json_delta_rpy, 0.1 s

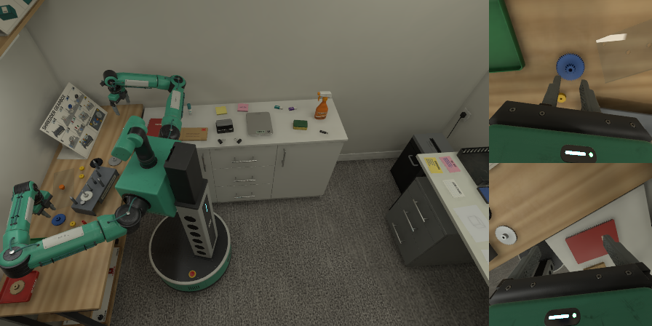R 458 -462 214, 1 0 -100, -8 -100 0, 110. L 565 227 89, 0 0 -100, 1 -100 0, 34. Base. Camera -552 720 1406, 13 -60 -79, -98 -20 0

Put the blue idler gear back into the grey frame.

{"left": {"position": {"x": 0.1, "y": -0.4, "z": -6.2}}}
